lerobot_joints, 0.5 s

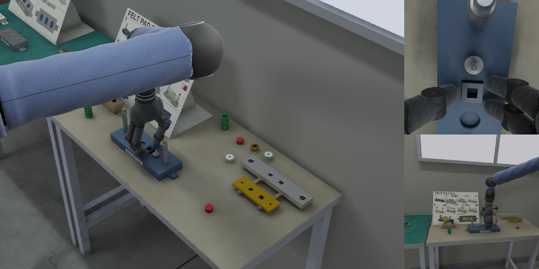R joints 91 41 -117 94 -64 -2 -13, 776 -297 52, -1 -1 -100, -91 41 0, 31, tips 0 -27 177, 15 26 178, -15 26 178. Torso joints 809. Base. Camera -422 -1036 1221, 71 33 -63, 42 -91 0
{"j1.pos": 90.8, "j2.pos": 40.7, "j3.pos": -116.7, "j4.pos": 94.0, "j5.pos": -64.4, "j6.pos": -1.5, "j7.pos": -12.8, "grip.pos": 20, "thumb_x.pos": 0.0, "thumb_y.pos": -27.3, "thumb_z.pos": 177.0, "index_x.pos": 15.2, "index_y.pos": 26.2, "index_z.pos": 178.1, "middle_x.pos": -15.2, "middle_y.pos": 26.4, "middle_z.pos": 178.2, "t1.pos": 808.6, "forward.pos": 0.0, "left.pos": 0.0, "turn_left.pos": 0.0}

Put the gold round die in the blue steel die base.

{"j1.pos": 92.2, "j2.pos": 41.4, "j3.pos": -115.4, "j4.pos": 94.7, "j5.pos": -67.0, "j6.pos": -0.2, "j7.pos": -8.9, "grip.pos": 22, "thumb_x.pos": 0.0, "thumb_y.pos": -28.3, "thumb_z.pos": 176.0, "index_x.pos": 15.2, "index_y.pos": 26.5, "index_z.pos": 178.1, "middle_x.pos": -15.2, "middle_y.pos": 26.3, "middle_z.pos": 177.7, "t1.pos": 808.6, "forward.pos": 0.0, "left.pos": 0.0, "turn_left.pos": 0.0}
